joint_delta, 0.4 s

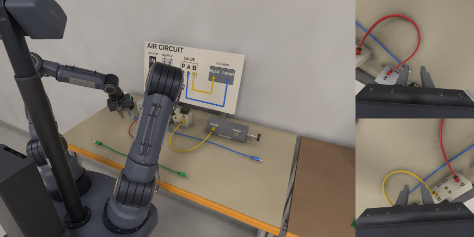R joints -27 25 0 108 -45 45 95, 477 -87 90, 38 -6 -92, 60 78 19, 28. L joints 31 30 58 112 -68 60 98, 479 172 88, 37 6 -93, -60 78 -19, 28. Torso joints 503. Base. Camera -334 -563 728, 75 40 -53, 47 -89 -1

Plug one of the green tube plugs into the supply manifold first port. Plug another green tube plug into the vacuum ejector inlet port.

R451440462581499580667500 L440448479565544578703500
